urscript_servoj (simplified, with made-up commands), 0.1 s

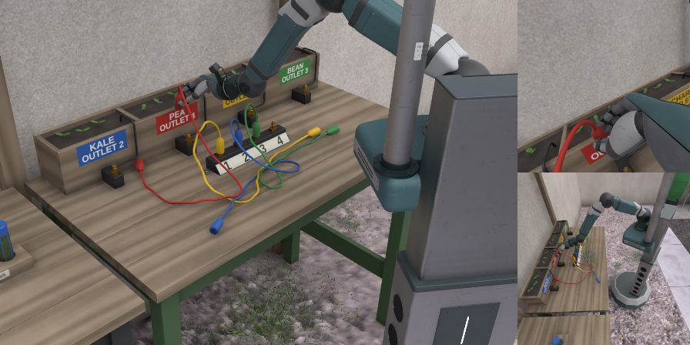R joints -47 58 89 -34 72, 540 572 1028, 3 87 -49, 100 -4 -1, 15, tips 10 32 124, 21 61 126, 3 63 125. Torso joints 767. Base. Camera -1053 593 1783, 84 -13 -53, -14 -99 1
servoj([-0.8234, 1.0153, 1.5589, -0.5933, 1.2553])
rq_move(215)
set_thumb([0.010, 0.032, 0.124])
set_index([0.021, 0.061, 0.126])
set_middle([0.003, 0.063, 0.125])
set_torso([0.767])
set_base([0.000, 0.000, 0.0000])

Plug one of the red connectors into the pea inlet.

servoj([-0.8153, 1.0319, 1.5438, -0.5212, 1.2754])
rq_move(254)
set_thumb([0.019, 0.064, 0.111])
set_index([0.020, 0.039, 0.117])
set_middle([0.004, 0.054, 0.122])
set_base([0.000, 0.000, -0.0005])
